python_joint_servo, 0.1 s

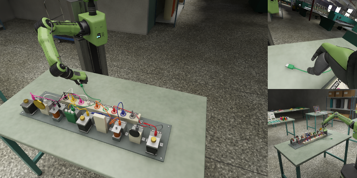R joints -45 130 80 69 81, 442 -366 94, -26 10 -96, 30 95 2, 17, tips 15 24 125, 15 69 125, 7 44 74, -10 40 66. Torso joints 558. Base. Camera 1342 -663 796, -58 49 -66, 65 76 -1
arm.servo_j([-0.789, 2.268, 1.396, 1.200, 1.407])
arm.gripper.move(0.017)
arm.move_thumb(0.015, 0.024, 0.125)
arm.move_index(0.015, 0.069, 0.125)
arm.move_middle(0.007, 0.044, 0.074)
arm.move_ring(-0.010, 0.040, 0.066)
torso.move(0.558)
base.move(0.000, 0.000, 0.000)

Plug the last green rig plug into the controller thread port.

arm.servo_j([-0.910, 2.312, 1.370, 1.321, 1.410])
arm.move_thumb(0.015, 0.024, 0.124)
arm.move_ring(-0.010, 0.040, 0.065)
base.move(0.000, 0.000, -0.001)
